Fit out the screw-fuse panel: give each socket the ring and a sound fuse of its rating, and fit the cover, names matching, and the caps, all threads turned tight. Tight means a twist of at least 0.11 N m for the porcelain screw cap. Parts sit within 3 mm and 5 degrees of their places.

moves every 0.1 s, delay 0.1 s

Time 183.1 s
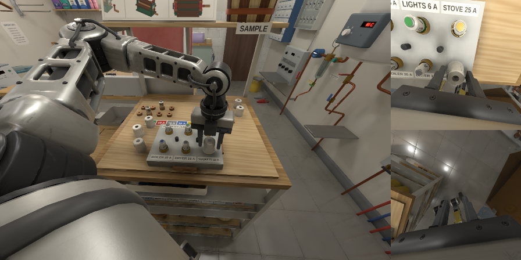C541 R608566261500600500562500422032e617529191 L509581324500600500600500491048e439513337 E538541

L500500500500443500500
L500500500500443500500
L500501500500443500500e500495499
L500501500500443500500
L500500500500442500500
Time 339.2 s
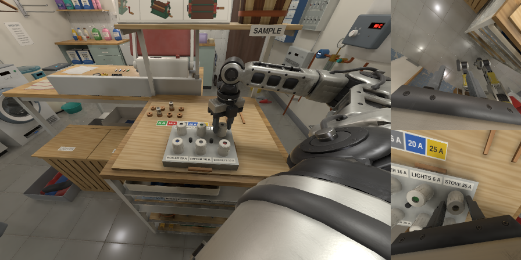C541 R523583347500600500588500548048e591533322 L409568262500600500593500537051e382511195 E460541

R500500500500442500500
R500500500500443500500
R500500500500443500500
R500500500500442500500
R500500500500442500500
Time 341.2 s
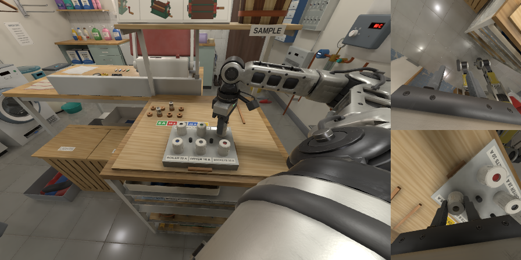C541 R523583347500600500447500415036e591534322 L409568262500600500593500537051e382511195 E460541

R500501500500551500500
R500501500500557500500
R500501500500558500500
R500501500500558500500
R500501500500558500500
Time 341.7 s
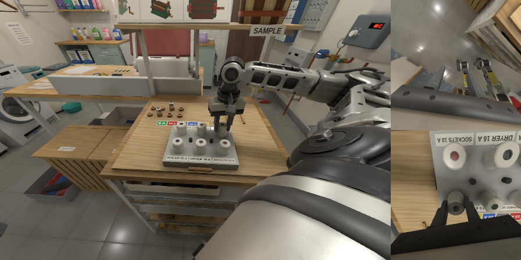C541 R523583347500600500401500486036e591534322 L409568262500600500593500537051e382511195 E460541

R501501500500558500500
R501501500500558500500
R501501500500558500500
R501501500500558500500
R502501500500558500500
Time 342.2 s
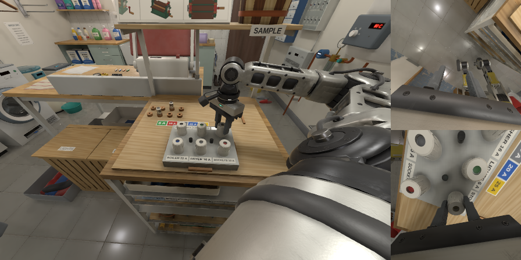C541 R523583347500600500452500588036e591534322 L409568262500600500593500537051e382511195 E460541

R502501500500558500500
R502501499500558500500
R502501499500558500500
R502501499500558500500
R502501498500558500500
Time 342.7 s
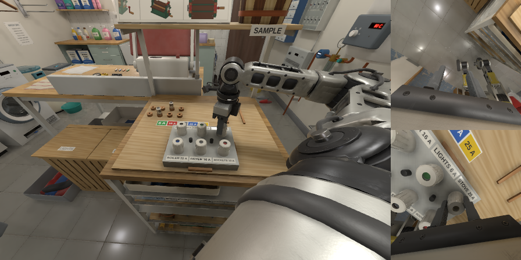C541 R523583347500600500548500588036e591534322 L409568262500600500593500537051e382511195 E460541

R502501498500557500500
R501501498499557500500
R501501498499558500500
R501501498500558500500
R501501498499558500500
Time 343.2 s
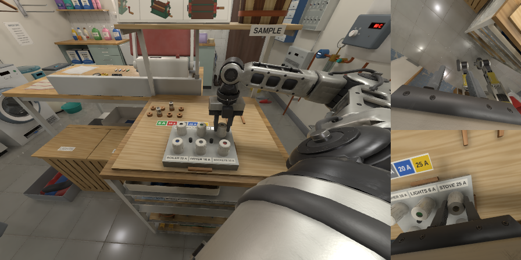C541 R523584347500600500599500485036e591534322 L409568262500600500593500537051e382511195 E460541

R500501498499558500500
R500501498500558500500
R500501498500558500500
R500501498500557500500
R500501498500548501500
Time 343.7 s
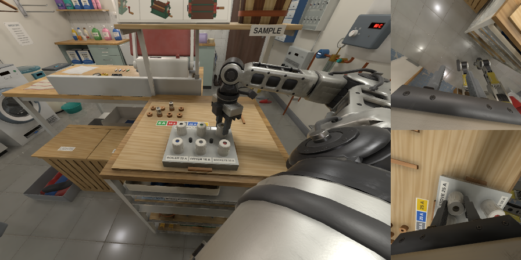C541 R523584347500600500531500405036e591534322 L409568262500600500593500537051e382511195 E460541

R499500499500526500500
R499500499500508500500
hold
hold
R500500499500499500512
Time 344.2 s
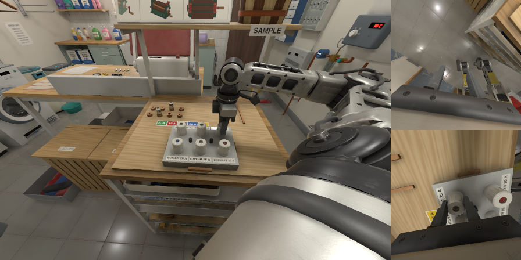C541 R523584347500600500497500400036e591534322 L409568262500600500593500537051e382511195 E460541

hold
hold
hold
R500500500500491501500
R499500500500468501500
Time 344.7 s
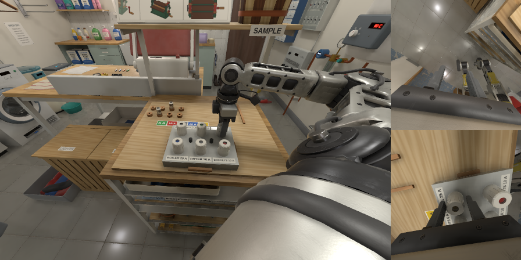C541 R523584347500600500499500400048e591534322 L409568262500600500593500537051e382511195 E460541

R499500500500450500500
R500500500500444500500
R500500500500443500500
R500500500500443500500
R500500500500443500500
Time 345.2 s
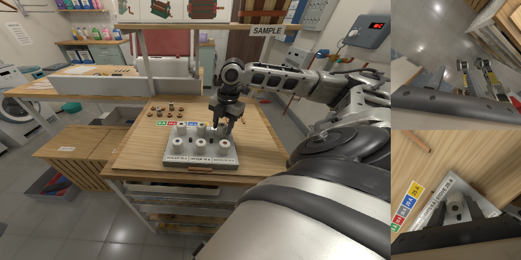C541 R523584347500600500581500442048e591534322 L409568262500600500593500537051e382511195 E460541

R500500500500443500500
R500500500500442500500
R500501500500442500500
R500501500500443499500
R500500500500443499500
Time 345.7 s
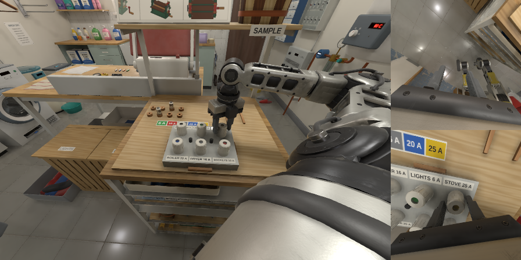C541 R523584347500600500589500546048e591534322 L409568262500600500593500537051e382511195 E460541

R500499500500443500500
R500500500500443500500
R500500500500452500482
R500500500500474500500
hold
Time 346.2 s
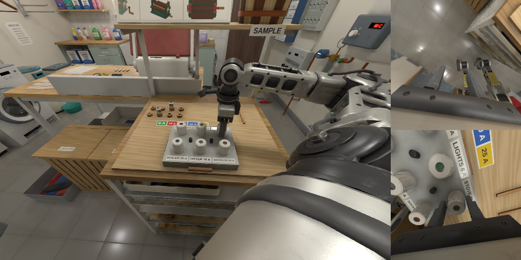C541 R523584347501600500516500599047e590535322 L409568262500600500593500537051e382511195 E460541

R500500499500499500500
R500500499500508500500
R500500499500530500500
R500500499500547500500
R500500499500552500500
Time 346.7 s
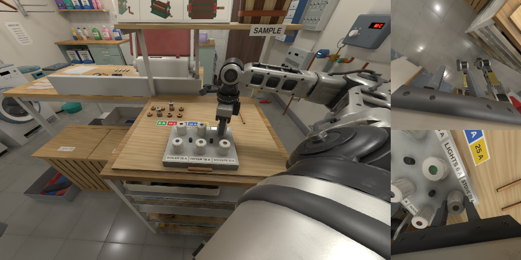C541 R523584347501600500529500596036e590535322 L409568262500600500593500537051e382511195 E460541

R500500499500553500500
R500500499500554500500
R500500499500554500500
R500500499500553500500
R500500499500553500500
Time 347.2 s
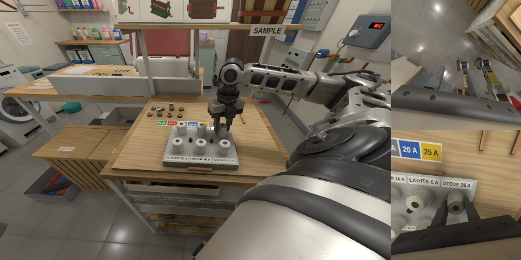C541 R523584347500600500599500517036e590535322 L409568262500600500593500537051e382511195 E460541

R500500499500553500500
R500500499500551500500
R500500499500545500500
R500500500500538500500
R501500501500532500504
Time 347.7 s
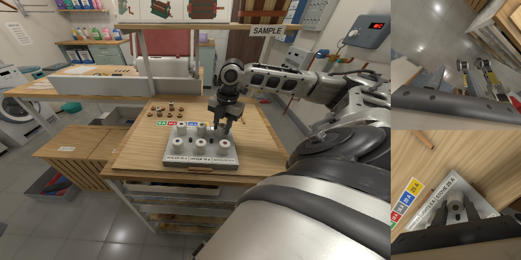C541 R523584347499600499579500439037e591535322 L409568262500600500593500537051e382511195 E460541

R501500500500525500500
R501500500500514499500
hold
hold
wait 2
R501500499500501500514
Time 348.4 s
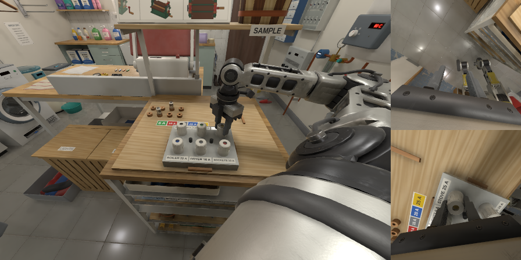C541 R523584347500600500553500416036e591535322 L409568262500600500593500537051e382511195 E460541

hold
hold
hold
hold
hold
R500489500
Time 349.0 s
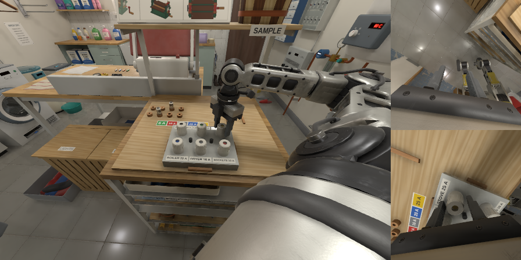C541 R523584347500600500553500415050e591534322 L409568262500600500593500537051e382511195 E460541

R500478500
R501469499
R504464496
R515468484
R526475472e528446464
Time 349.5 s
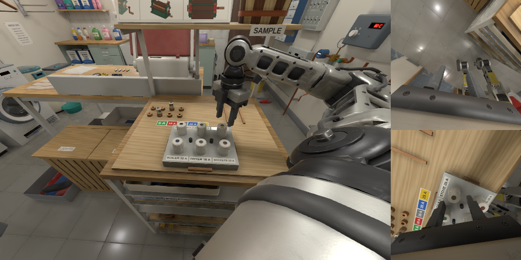C541 R525570345499600500553500415050e590534322 L409568262500600500593500537051e382511195 E460541

R532479464e530440447
R532482463
R525487470
R517492480
R509497491
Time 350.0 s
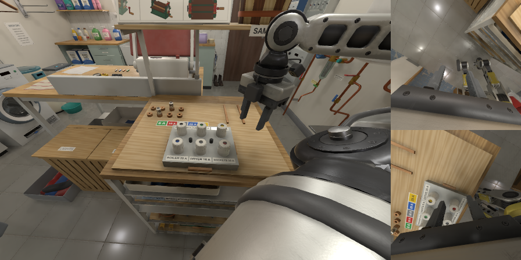C541 R539560329500600500553501415050e604508297 L409568262500600500593500537051e382512195 E460541

hold
R500500500
R500500500
hold
hold
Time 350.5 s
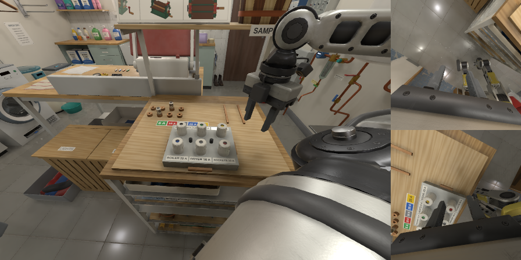C541 R541559326500600500553500415050e605507292 L409568262500600500593500537051e382511195 E460541

hold
hold
hold
hold
hold
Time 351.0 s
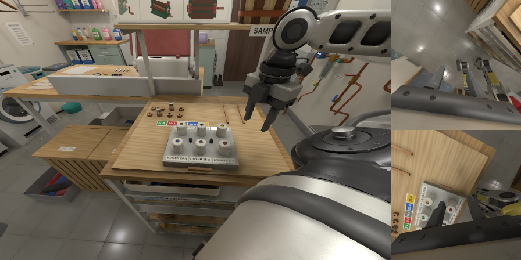C541 R541559326500600500553500415050e605507292 L409568262500600500593500537051e382511195 E460541

done
